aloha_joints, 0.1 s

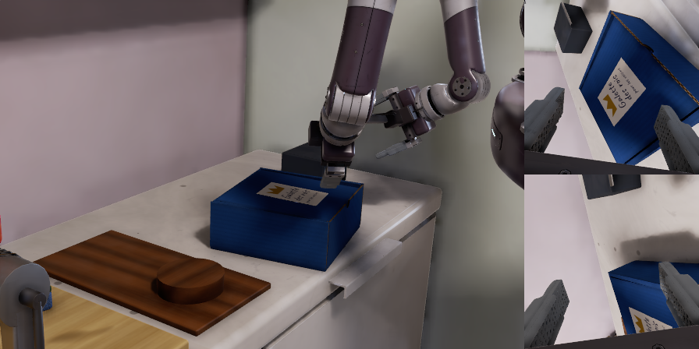R joints 41 25 60 113 -21 -75 -98, 375 -362 198, 81 -25 -53, -51 15 -85, 94. L joints -23 32 44 95 -54 -47 99, 416 -109 207, 26 -75 -61, -19 58 -80, 94. Torso joints 950. Base. Camera 188 1093 555, 27 -91 -30, -96 -29 4
[-0.409, 0.551, 0.770, 1.656, -0.935, -0.816, 1.722, 1.00, 0.718, 0.436, 1.052, 1.970, -0.366, -1.303, -1.706, 1.00, 0.950, 0.000, 0.000, 0.000]

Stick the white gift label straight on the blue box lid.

[-0.408, 0.484, 0.803, 1.720, -0.855, -0.819, 1.692, 1.00, 0.716, 0.437, 1.051, 1.969, -0.364, -1.301, -1.705, 1.00, 0.950, 0.000, 0.000, 0.000]
